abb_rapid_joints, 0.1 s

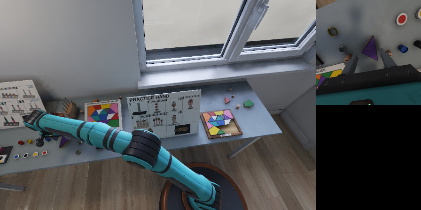R joints -45 34 70 0 76 67, 704 649 50, 0 0 -100, 36 93 0, 64. Camera 140 298 898, 51 -26 -82, -45 -89 1
MoveAbsJ [-45.3,33.7,70.5,-0.2,75.6,66.7], vmax, fine, tool0;
g_MoveTo 64.3;

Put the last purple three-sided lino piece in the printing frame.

MoveAbsJ [-45.2,33.9,70.2,0.0,75.7,67.0], vmax, fine, tool0;
